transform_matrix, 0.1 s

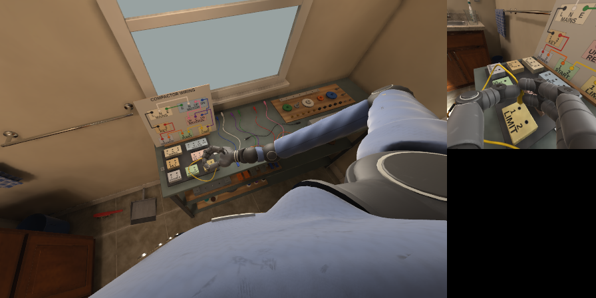R 550 -64 957, 44 80 -40, 87 -49 0, 0, tips 0 -14 160, 15 3 160, -15 12 161. Base. Head -19 58. Camera 120 -31 1734, 49 -17 -85, -33 -94 0
matrix: 0.201 0.873 0.445 0.550 0.351 -0.488 0.799 -0.064 0.914 -0.004 -0.405 0.957; gripper: 0.000; thumb: 0.000 -0.014 0.160; index: 0.015 0.003 0.160; middle: -0.015 0.012 0.161
base: 0.000 0.000 0.000
head: -0.335 1.017

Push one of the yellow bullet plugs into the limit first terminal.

matrix: 0.208 0.868 0.450 0.552 0.356 -0.496 0.792 -0.065 0.911 -0.004 -0.412 0.953; thumb: 0.000 -0.002 0.153; index: 0.015 -0.004 0.155; middle: -0.015 0.001 0.156
